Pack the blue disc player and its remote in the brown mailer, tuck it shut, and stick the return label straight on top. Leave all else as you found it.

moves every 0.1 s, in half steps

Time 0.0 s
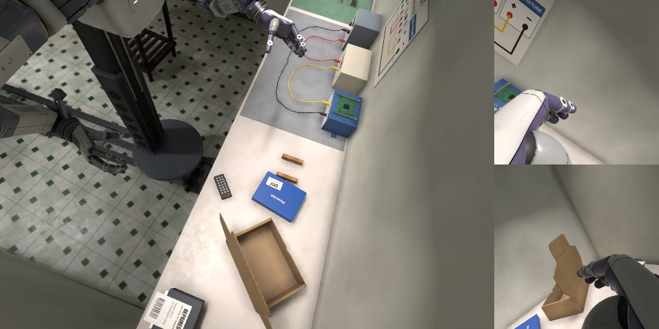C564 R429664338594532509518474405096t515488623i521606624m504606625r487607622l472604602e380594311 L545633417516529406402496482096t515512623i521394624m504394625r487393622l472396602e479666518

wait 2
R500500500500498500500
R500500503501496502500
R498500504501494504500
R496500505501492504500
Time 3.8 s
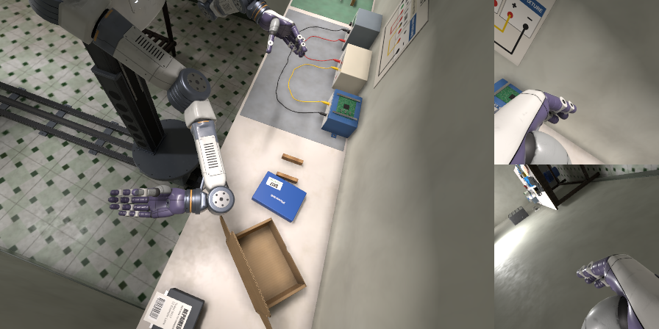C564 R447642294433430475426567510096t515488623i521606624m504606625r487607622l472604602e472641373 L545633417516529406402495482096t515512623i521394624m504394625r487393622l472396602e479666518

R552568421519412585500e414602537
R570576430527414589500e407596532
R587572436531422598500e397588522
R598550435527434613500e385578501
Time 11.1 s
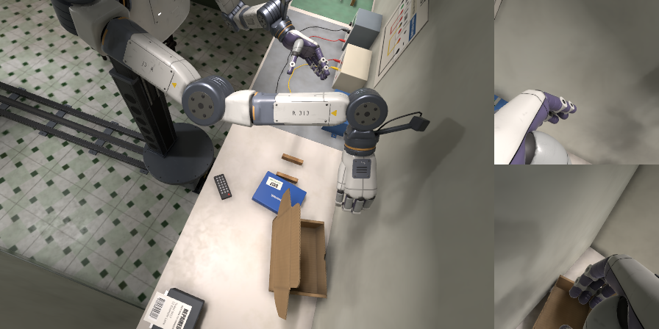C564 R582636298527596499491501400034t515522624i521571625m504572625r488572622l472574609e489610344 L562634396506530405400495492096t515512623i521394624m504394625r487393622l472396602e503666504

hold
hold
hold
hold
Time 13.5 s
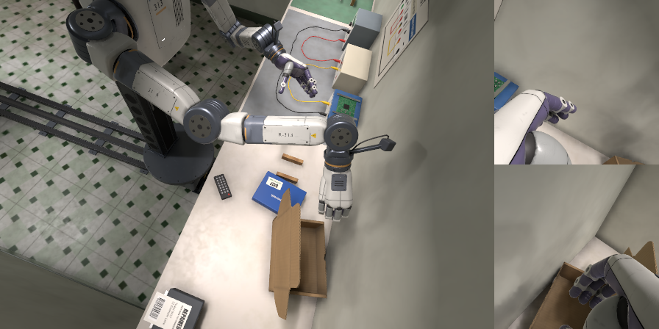C564 R579656300528596498491500400034t515522624i521571625m504572625r488572622l472574609e489632344 L560656397507529405400496492096t515512623i521394624m504394625r487393622l472396602e503687504

R498546501e500548500 L498546501e500546500
R498546501e500546500 L498544501e500546500
R500548500e500546500 L500548500e500546500
R502544499e500544500 L500546500e502546499
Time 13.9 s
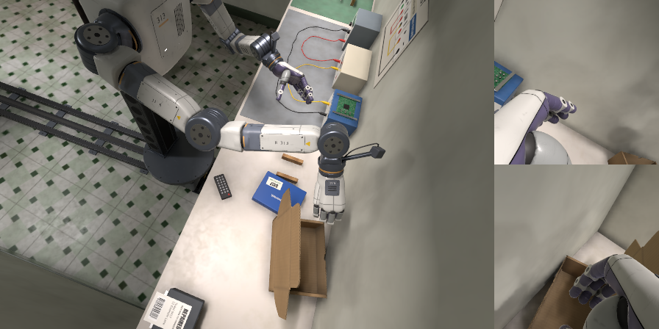C564 R579667300528596498491500400034t515522624i521571625m504572625r488572622l472574609e489641344 L560666397507529405400496492096t515512623i521394624m504394625r487393622l472396602e503697504

R500546500e500546500 L500548500e500546500
R500544500e500544500 L500544500e502546499
R500546500e500546500 L500544500e502546499
R500546500e500546500 L500546500e502546499
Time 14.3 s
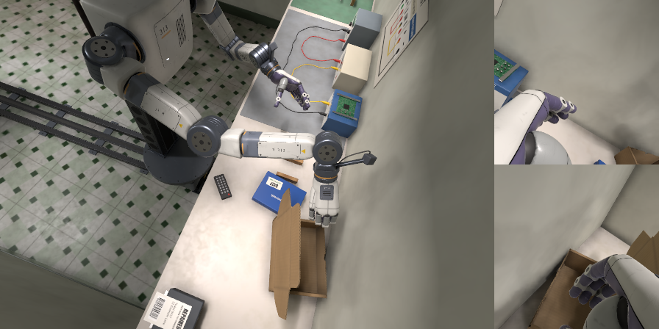C564 R579674300528596498491500400034t515522624i521571625m504572625r488572622l472574609e489650344 L560674397507529405400496492096t515512623i521394624m504394625r487393622l472396602e503706504

R500546500e500548500 L500546500e500546500
R500546500e500546500 L500546500e500546500
R500548500e500546500 L500546500e500546500
R500548500e500546500 L500546500e500546500
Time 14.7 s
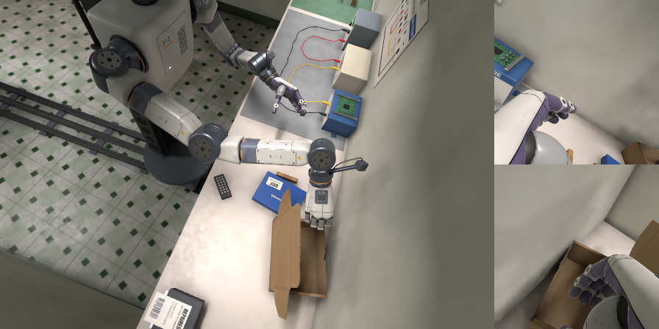C564 R579684300528596498491500400034t515522624i521571625m504572625r488572622l472574609e489660344 L560683397507529405400496492096t515512623i521394624m504394625r487393622l472396602e503715504

R500544500e500546500 L500546500e500546500
R500546500e500546500 L500548500e500546500
R500544500e500546500 L500546500e500546500
R500542500e500544500 L500542500e502544499
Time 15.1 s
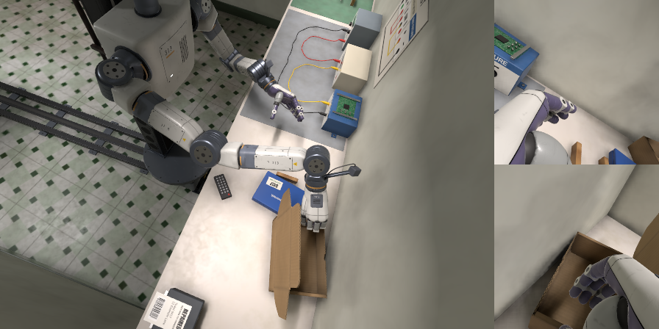C564 R579693300528596498491500400034t515522624i521571625m504572625r488572622l472574609e489668344 L560692397507529405400496492096t515512623i521394624m504394625r487393622l472396602e503724504

R500536500e502540499 L500536500e505542497
R500526500e502532499 L500526500e508536497
R500516500 L500516500e506522498
hold
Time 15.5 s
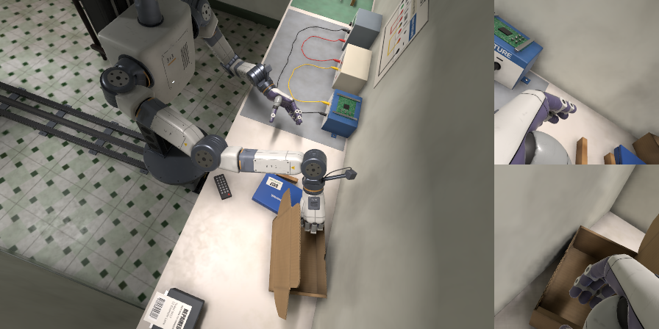C564 R579698300528596498491500400034t515522624i521571625m504572625r488572622l472574609e489675344 L560698397507529405400495492096t515512623i521394624m504394625r487393622l472396602e504731504

hold
R498522501
R500544503i500501500r500498500l500498500
R501560502t500506499i500498500m500499500
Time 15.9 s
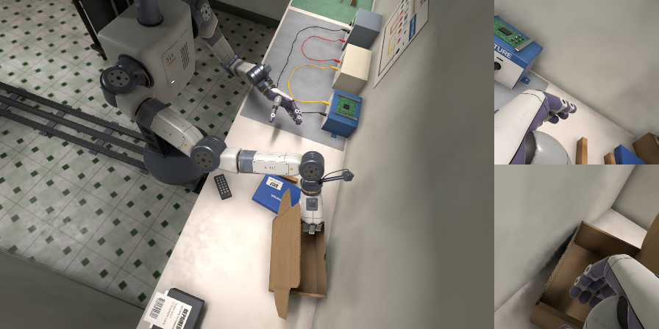C564 R579702300528596498491500400034t515522624i521572625m504572625r488572622l472574609e489677344 L560698397507529405400496492096t515512623i521394624m504394625r487393622l472396602e504731504

R503560500t500502500m500498500r500498500l500498500
R500552500t500507499i500497500 L500500500
R498536501t500499500i500499500
R498518501t500506499i500497500m500498500
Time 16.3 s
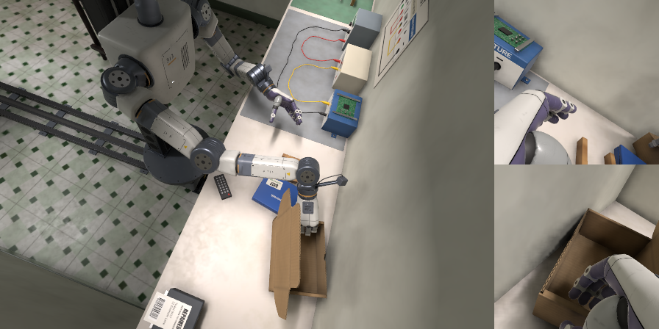C564 R579712300528596498491500400027t515527623i521569625m504570625r488570622l472572609e488682345 L560698397507529405400496492096t515512623i521394624m504394625r487393622l472396602e504731504

R500508500t500497501i500500501m500499500
hold
Rt500501501i500495500m500495500r500495500l500495500
hold
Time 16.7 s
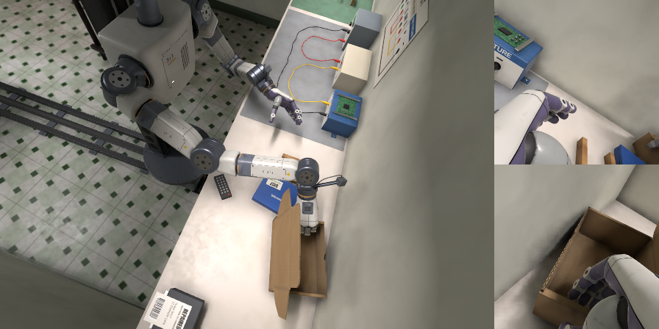C564 R579713300528596498491500400024t515527624i521566626m504566625r488567622l472569609e488682345 L560698397507529405400496492096t515512623i521394624m504394625r487393622l472396602e504731504

Rt500505500i500493500m500495500r500495500l500495500
Rt500504500i500495500m500495500r500495500l500495500
Rt500504500i500494500m500495500r500495500l500495500
Rt500504500i500494500m500495500r500494500l500495500
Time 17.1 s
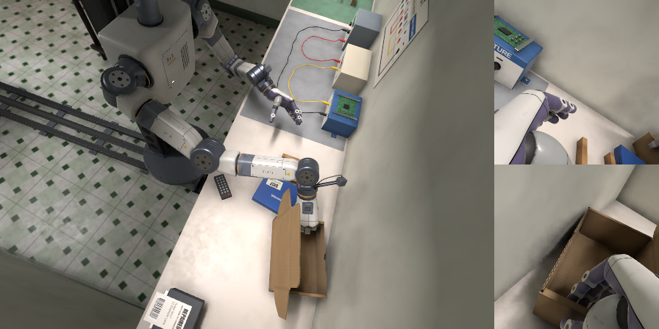C564 R579713300528596498491500400012t515532624i521559626m504560625r488561622l472563609e488682345 L560698397507529405400496492096t515512623i521394624m504394625r487393622l472396602e504731504

Rt500504500i500499500m500495500r500494500l500495500
Rt500504500m499500500r500494500l501495500
Rt500505500m500501500r500499500l501494500
Rt500504499i500496499m500498499r500498499l500494500
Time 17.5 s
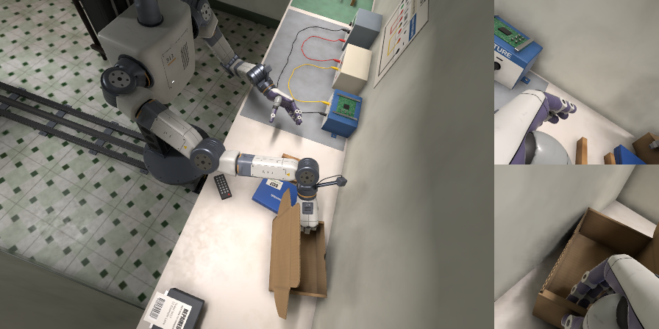C564 R579713300528596498492500400008t515536625i521559626m504559626r487558623l472557610e488682345 L560698397507529405400496492096t515512623i521394624m504394625r487393622l472396602e504731504

Rt501513495i500491497m501494498r500496498l500497500
Rt502521491i500486495m501492497
R500500500498502501500t503525489i499487495l501497499
Ri499487495r501496499
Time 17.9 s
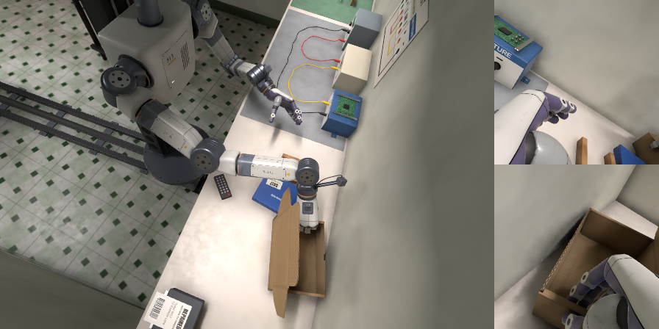C564 R579713300527596498492500400004t516537624i521556625m505557625r487556622l472555610e488682345 L560698397507529405400496492096t515512623i521394624m504394625r487393622l472396602e504731504

Rt502524490
Rt502523490i499486495m500493497
hold
hold
R481500501502492499500
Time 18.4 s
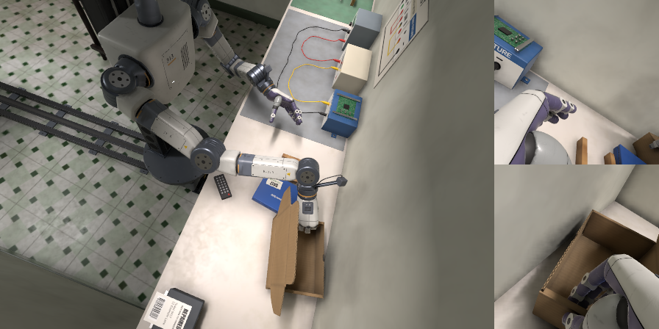C564 R579713300527596497491499400004t516537624i520556626m504556625r488556622l472554609e488682345 L560698397507529405400496492096t515512623i521394624m504394625r487393622l472396602e504731504

R460500502502484499500
R433502499500474500500
R420500495500468500500
R412500494500464500500
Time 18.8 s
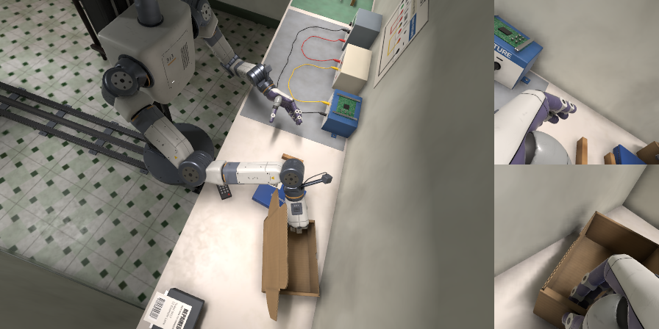C564 R569713300528596501507499400004t516537624i520557626m504556625r488555622l473553609e476695337 L560698397507529405400495492096t515512623i521394624m504394625r487393622l472396602e504731504

R412500494501464502500e402550445
R412500494501464502500e401538448
R413500491501464502500e400528453
R411500490503464500500
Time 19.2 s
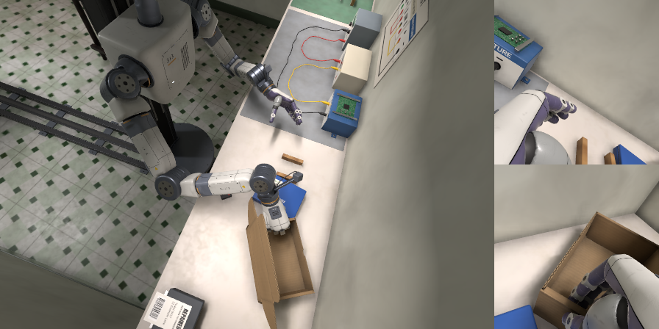C564 R552713299526596508530499405004t516537624i520557626m504556625r488555622l473553609e457704327 L560698397507529405400495492096t515512623i521394624m504394625r487393622l472396602e504731504

R413500488501464502500
R413500488500464500500
R415500487500464500500
R415500487503462500500
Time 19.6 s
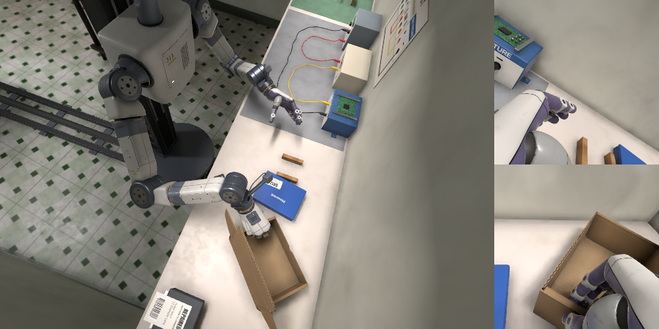C564 R535713297524596514553499415004t516537624i520557626m504556625r488555622l473553609e437706320 L560698397507529405400495492096t515512623i521394624m504394625r487393622l472396602e504731504

R416500486501462502500
R415500485501462502500
R415500485500462500500
R415500485500460500500
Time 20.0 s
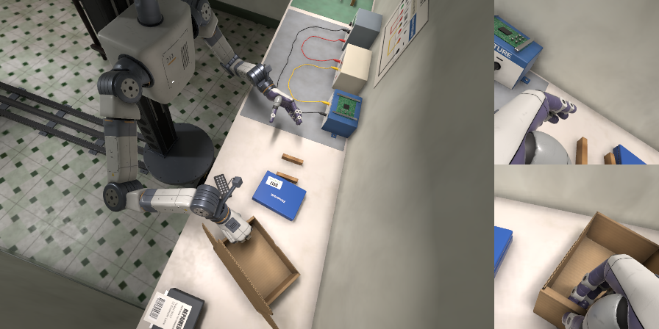C564 R518713295519596520573500431004t516537624i520557626m504556625r488555622l473553609e418704316 L560698397507529405400495492096t515512623i521394624m504394625r487393622l472396602e504731504

R415500485501460502500
R417500483501458502500t500523490i500485494m500495498
R421500483501458502500
R425500485500458500500
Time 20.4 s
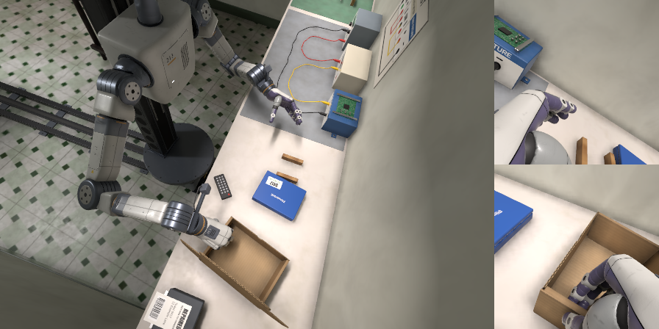C564 R501713292512596524589500455004t516537624i520557626m504556625r488555622l473553609e402699315 L560698397507529405400496492096t515512623i521394624m504394625r487393622l472396602e504731504

R425500485500458500500
R428500485500458500500
R431500486501458502500
R436500487501458502500
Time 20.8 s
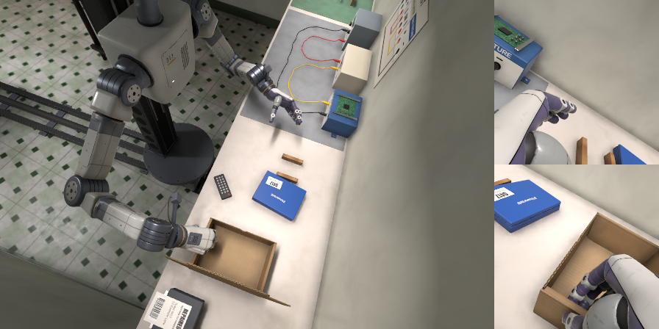C564 R489713289507596526597499478004t516537624i520557626m504556625r488554622l473553609e394697315 L560698397507529405400496492096t515512623i521394624m504394625r487393622l472396602e504731504

R441500486501456502500
R443500486500456500500
R447500488500458500500
R450500489498458501500
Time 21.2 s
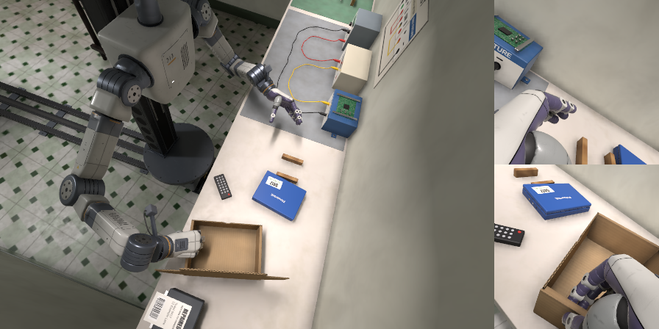C564 R477713286499596528600499507004t516537624i520557626m504556625r488554622l473553609e393694314 L560698397507529405400496492096t515512623i521394624m504394625r487393622l472396602e504731504

R454500491500458503500
R461500491500462503500
R470500492500470500500
R479500495500480500500
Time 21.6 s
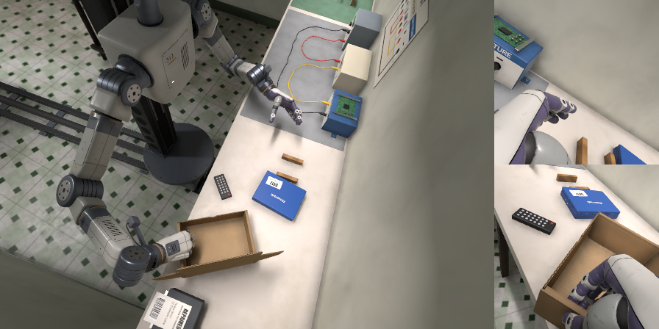C564 R468713284491596526594500535004t516537624i520557626m504556625r488554622l473553609e393691312 L560698397507529405400496492096t515512623i521394624m504394625r487393622l472396602e504731504

R486500498500486500500
hold
hold
hold
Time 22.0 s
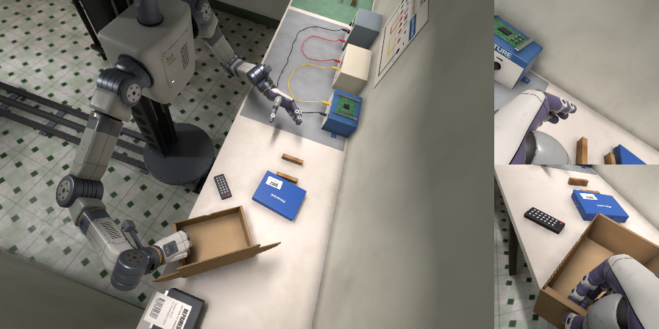C564 R466713284489596525591500540004t516537624i520557626m504556625r488554622l473553609e394690312 L560698397507529405400496492096t515512623i521394624m504394625r487393622l472396602e504731504

R500498500501496502500r500499500
R500498500500490500500e501482492
R500498500500486500500e500476490
R498500501498484501500
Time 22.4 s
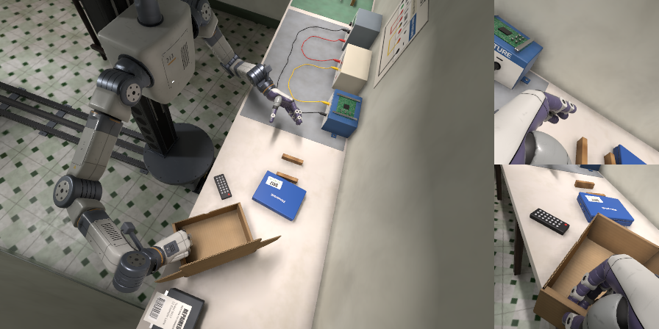C564 R466713284488596525589500546004t516537624i520557626m504556625r488554622l473553609e394687311 L560698397507529405400496492096t515512623i521394624m504394625r487393622l472396602e504731504

R498500501498488501500e504486492
R500500500500492500500
hold
R501500502500498500500t499517493i500488495m500496498
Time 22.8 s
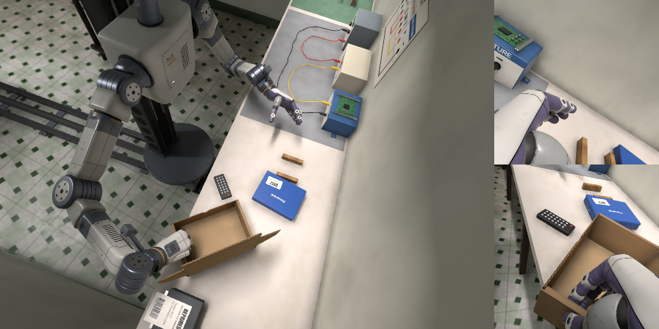C564 R465713284486596524586500551004t516537624i521557626m504556625r488554622l473553609e395686310 L560698397507529405400496492096t515512623i521394624m504394625r487393622l472396602e504731504

Rt500506498i500496498m500499499r500499500
Rt500499500i500501500m500501500r500501500l500501500
Rt500497500i499503500m500504500r500504500l500504500
Rt500496500i500505500m500505500r500506500l500506500
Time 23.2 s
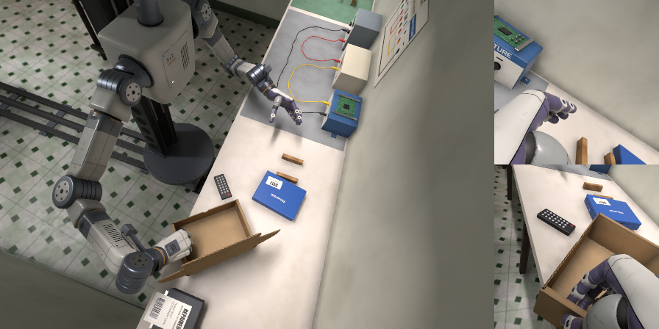C564 R465713284486596524586500551010t516534624i520559626m504558625r488557622l473555609e395686310 L560698397507529405400496492096t515512623i521394624m504394625r487393622l472396602e504731504

Rt499490499i500511499m500510500r500512500l499512500
Rt499492500i500508500l500509500
Rt499495500l500509500
Rl500506500
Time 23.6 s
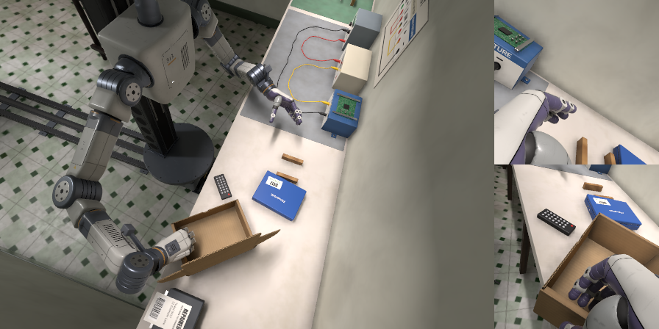C564 R465713284486596523586500551027t515526624i520568626m504567625r488567622l473567609e395686310 L560698397507529405400496492096t515512623i521394624m504394625r487393622l472396602e504731504

hold
Ri501499500
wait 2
Lt500501500i500498500
Lt500507497i500492496m500495498r500498499
Lt498514492i500486492m500487492r500491495l500495497
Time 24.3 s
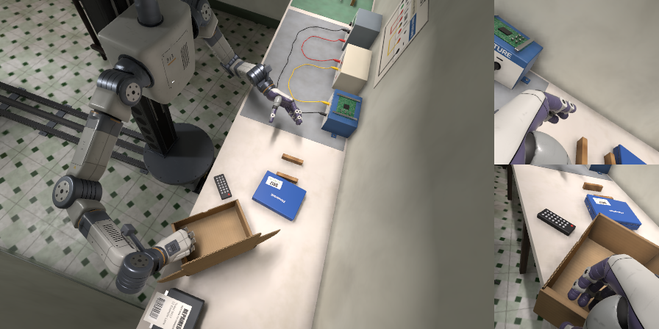C564 R465713284486596523586500551026t515526624i521567626m504567625r488567622l472570609e395686310 L560698397507529405400496492096t515514622i521393624m504393625r487393621l472396602e504731504

Lt500519488i500481487m500484489r500488492l499491494
Lt500517488i500481486m500485489r500481486l498484486
Lt501511490i500489490l498484485
Li500494494m500492494r500490492
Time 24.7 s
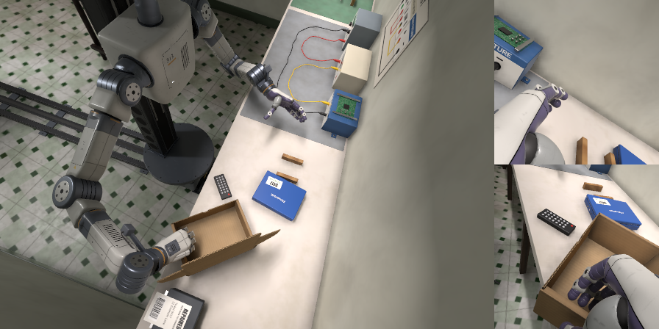C564 R465713284486596523586500551026t515526624i521567626m504567625r488567622l472570609e395686310 L560698397507529405400496492096t515534610i521374611m504376613r487376610l471384593e504731504

Li500498497
Lm500497497r500498498l499497497
R500490500t500499500i500501500m500501500r500502500l500502500e498488497
R500474500e491468491
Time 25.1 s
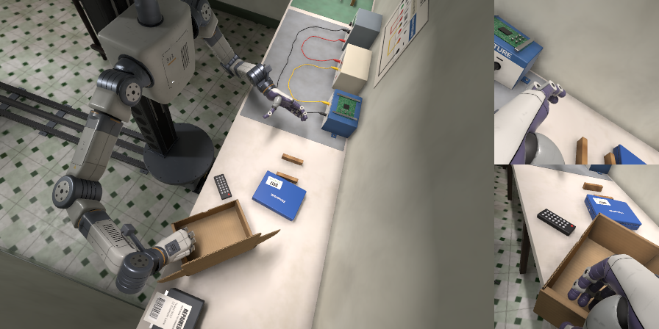C564 R465712284486596524586500551027t515526624i521567626m504568625r488568622l472570609e395685310 L560698397507529405400496492096t515536606i521370607m504370608r487369604l469375584e504731504

R499458498t500497500i500503500m500503500r500503500l500503500e490460490
R500446500e496466491
R500448500i500503500m500503500r500502500l500502500e501474492
R500460500e500474493
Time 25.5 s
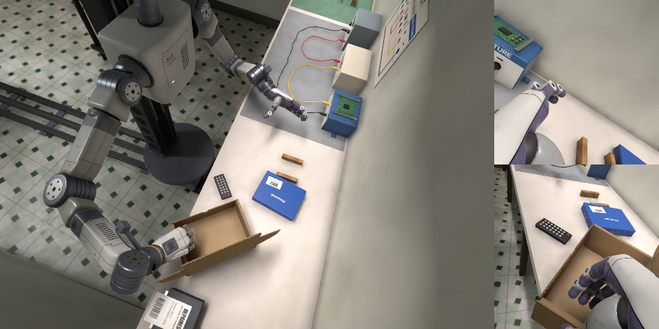C564 R465703284486596523586500551032t515523624i521570626m504571625r488571622l472573609e394678308 L560698397507529405400496492096t515536606i521370607m504370608r487369604l469375583e504731504

R500478500e499482496
R500490500e499490498
Re499494498
hold
